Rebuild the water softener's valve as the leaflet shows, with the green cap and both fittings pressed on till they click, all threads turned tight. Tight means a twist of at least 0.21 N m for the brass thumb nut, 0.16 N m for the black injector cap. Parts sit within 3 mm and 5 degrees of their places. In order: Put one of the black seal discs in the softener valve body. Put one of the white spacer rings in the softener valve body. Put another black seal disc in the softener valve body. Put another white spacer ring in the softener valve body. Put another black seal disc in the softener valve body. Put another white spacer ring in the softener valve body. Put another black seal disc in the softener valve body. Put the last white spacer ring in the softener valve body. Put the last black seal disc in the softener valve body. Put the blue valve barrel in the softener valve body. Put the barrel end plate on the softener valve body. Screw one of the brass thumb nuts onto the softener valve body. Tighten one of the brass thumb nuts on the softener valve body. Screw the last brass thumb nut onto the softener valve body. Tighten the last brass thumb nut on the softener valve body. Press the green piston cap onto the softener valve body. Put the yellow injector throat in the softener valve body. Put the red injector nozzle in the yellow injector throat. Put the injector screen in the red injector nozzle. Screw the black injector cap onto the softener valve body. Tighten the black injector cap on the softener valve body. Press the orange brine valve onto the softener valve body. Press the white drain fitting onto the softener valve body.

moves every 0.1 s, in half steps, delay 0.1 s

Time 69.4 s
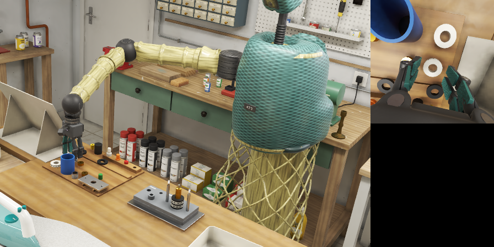C523 R398748725500600500428500569061e441656832

hold
hold
R501498498
R500500500499500502480
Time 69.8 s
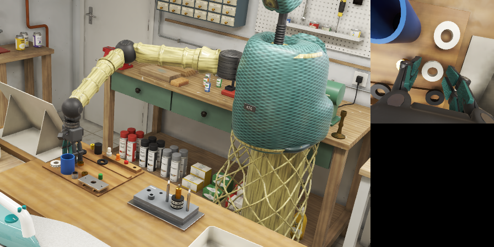C523 R398751725500600500428500569061e441657831

hold
R503498500
hold
R501490498
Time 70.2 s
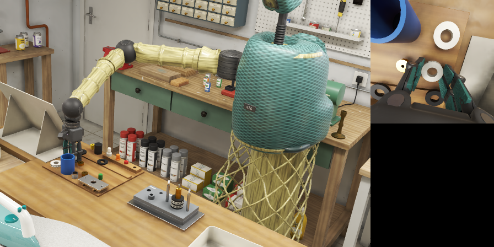C523 R398751725500600500428500569046e441657831

R500474500500500500494
R500464500e503494510
R503464500e501496506
R503476500
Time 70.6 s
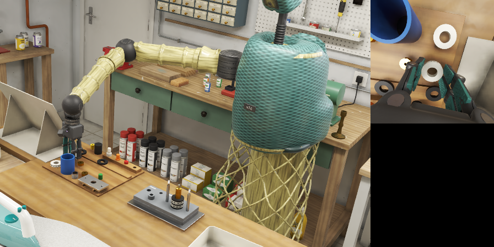C523 R398748725500600499428500569045e442656832

hold
hold
hold
R501472498
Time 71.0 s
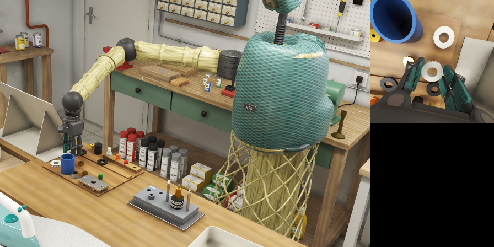C523 R398744725500600500428500569045e442655833

R501444498
R504418498
R509406494501502498500e503478510
R524402481501508498500e500478497
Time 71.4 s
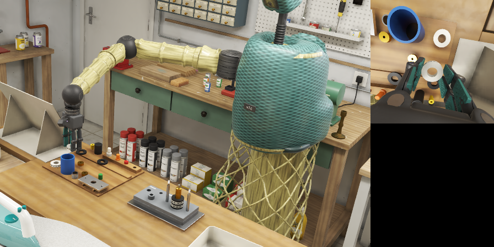C523 R398734725500600499428500569045e442651835

R544412465502516501500e499476492
R566436449502522501500e496480479
R581458439501526498500e493486467
R588478434501528498500e492488461
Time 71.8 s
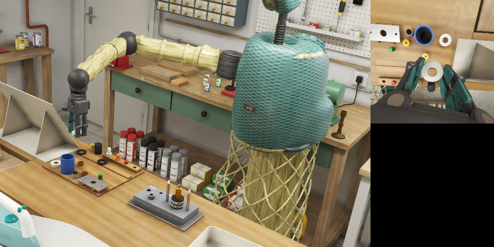C523 R405717720499600499434500575045e442647833

R589492432500530500500e491490453
R589498432500530500500e491490448
R591498433498530499500e491492448
R591498433498530499500e492496444
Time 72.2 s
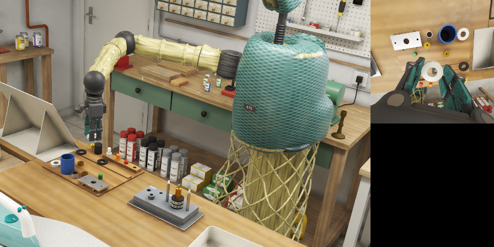C523 R424713706499600500452499588045e440644823

R588498434498530499500e494492435
R589500435500530500500e495496434
R589498435500530500500e496494432
R591500433498530499500e499494422
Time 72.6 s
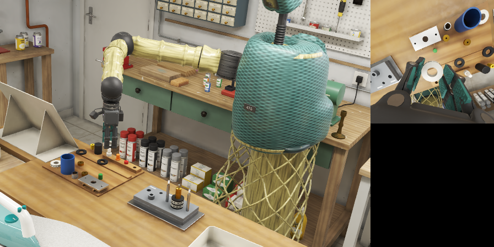C523 R446712690499600500476500597045e439643809

R591500433498530499500e502492421
R589498435500530500500e504494418
R588498434500530500500e508494413
R589500432498530499500e510494417
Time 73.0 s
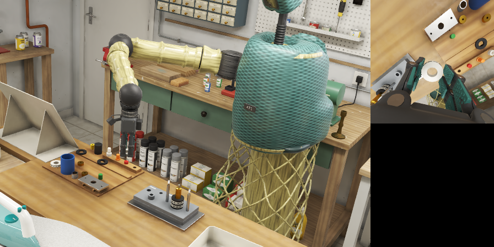C523 R465713675499600500500500600045e439641792

R591500433498530499500e515496411
R589498435498530499500e519496409
R589500435498530499500e522494411
R589502435500530500500e526498409
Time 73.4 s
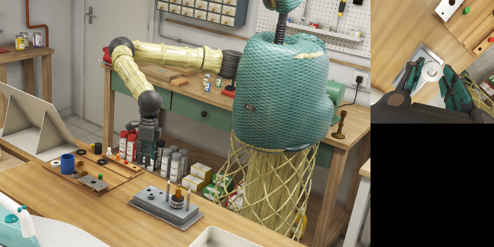C523 R485712661500600500523500597045e442640772

R588502434500530500500e529496412
R583504437500528500500e532498414
R578506443498526499500e533504420
R566510452497522500500e528504436
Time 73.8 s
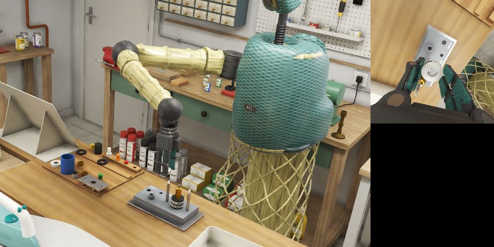C523 R504713647500600501544499590045e449639752

R552516461497518500500e525508446
R532522477500510500500
R516522489500504500500
R505514496498502499500
